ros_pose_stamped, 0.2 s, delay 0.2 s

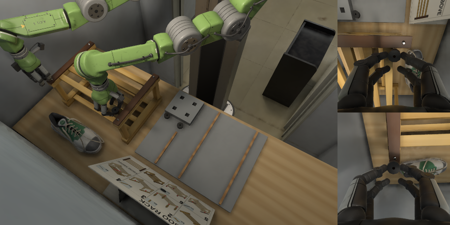R 633 -452 233, 1 0 -100, -1 100 0, 25, tips 18 -20 147, 18 21 147, -18 18 146, -18 -17 146. L 572 -112 222, 1 1 -100, 100 1 1, 25, tips 18 21 147, 18 -20 147, -18 -16 146, -18 16 146. Base. Camera 822 372 1024, -38 -31 -87, -57 82 -4
right_pose: {position: {x: 0.6326, y: -0.4521, z: 0.2329}, orientation: {x: -0.004, y: 1.000, z: 0.000, w: 0.003}}
right_gripper: {position: 0.0249}
right_thumb: {thumb_x: 0.0184, thumb_y: -0.0202, thumb_z: 0.1468}
right_index: {index_x: 0.0184, index_y: 0.0207, index_z: 0.1465}
right_middle: {middle_x: -0.0184, middle_y: 0.0177, middle_z: 0.1460}
right_ring: {ring_x: -0.0184, ring_y: -0.0172, ring_z: 0.1459}
left_pose: {position: {x: 0.5717, y: -0.1125, z: 0.2223}, orientation: {x: -0.704, y: -0.711, z: -0.006, w: 0.001}}
left_gripper: {position: 0.0250}
left_thumb: {thumb_x: 0.0184, thumb_y: 0.0212, thumb_z: 0.1466}
left_index: {index_x: 0.0184, index_y: -0.0198, index_z: 0.1471}
left_middle: {middle_x: -0.0184, middle_y: -0.0156, middle_z: 0.1460}
left_ring: {ring_x: -0.0184, ring_y: 0.0165, ring_z: 0.1458}
base: {forward: 0.0000, left: 0.0000, turn_left: 0.000}

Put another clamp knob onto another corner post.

right_pose: {position: {x: 0.6195, y: -0.4480, z: 0.2199}, orientation: {x: -0.004, y: 1.000, z: 0.000, w: -0.001}}
right_gripper: {position: 0.0088}
right_thumb: {thumb_x: 0.0184, thumb_y: -0.0157, thumb_z: 0.1449}
right_index: {index_x: 0.0184, index_y: 0.0143, index_z: 0.1446}
right_middle: {middle_x: -0.0184, middle_y: 0.0145, middle_z: 0.1449}
right_ring: {ring_x: -0.0184, ring_y: -0.0132, ring_z: 0.1449}
left_pose: {position: {x: 0.5903, y: -0.0893, z: 0.2271}, orientation: {x: -0.704, y: -0.710, z: -0.006, w: 0.001}}
left_gripper: {position: 0.0097}
left_thumb: {thumb_x: 0.0184, thumb_y: 0.0163, thumb_z: 0.1457}
left_index: {index_x: 0.0184, index_y: -0.0126, index_z: 0.1450}
left_middle: {middle_x: -0.0184, middle_y: -0.0121, middle_z: 0.1446}
left_ring: {ring_x: -0.0184, ring_y: 0.0135, ring_z: 0.1448}
base: {forward: 0.0000, left: 0.0001, turn_left: 0.000}
